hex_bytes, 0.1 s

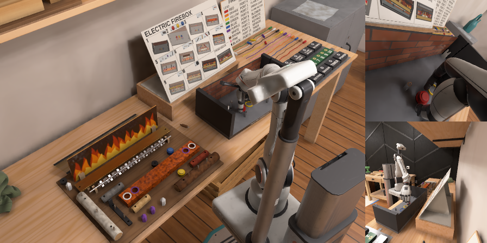R 301 1157 1359, -1 100 0, 33 0 95, 24, tips 22 35 177, 22 99 178, 9 61 101, -15 58 90, -31 56 80. Base. Camera 1199, 0 68 73, 100 0 0

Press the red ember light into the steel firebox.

8007E87AA800800800D4A80080080080080080080080080080280181B806800813800800800
